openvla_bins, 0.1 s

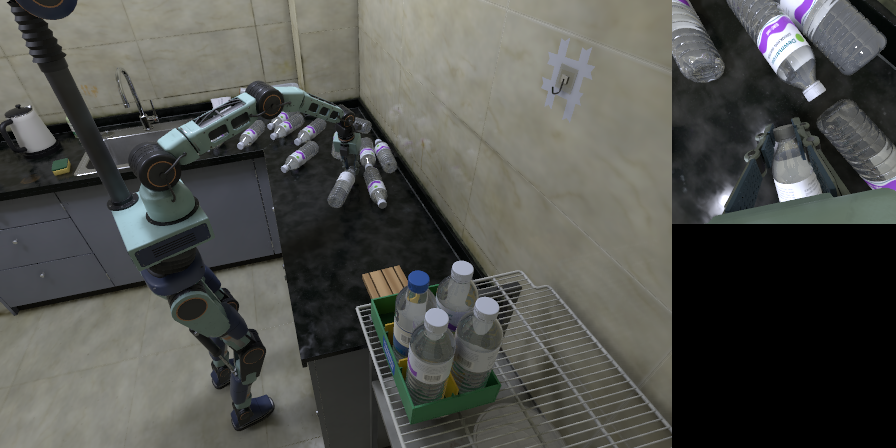R 66 -230 1646, 14 56 82, 94 18 -28, 30. Base. Camera 941, -6 -76 -65

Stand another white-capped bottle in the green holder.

125 119 113 134 130 126 47 128 128 128
